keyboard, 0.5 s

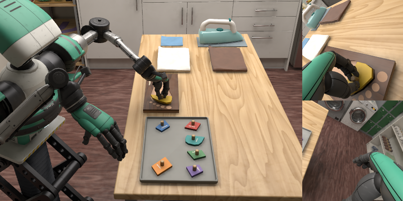R -142 614 732, 0 100 0, 92 0 -38, 96, tips 15 -12 123, 21 106 124, 4 106 125, -13 107 122, -28 104 102. L 24 847 1352, -1 100 1, -66 0 -75, 6, tips 15 -36 124, 24 -58 125, 6 -56 125, -10 -43 56, -22 -41 51. Base. Camera 899, -1 54 84, 100 3 0

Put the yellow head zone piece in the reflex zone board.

L> f10 x6 thumb 1 -1 -1 index 0 1 -1
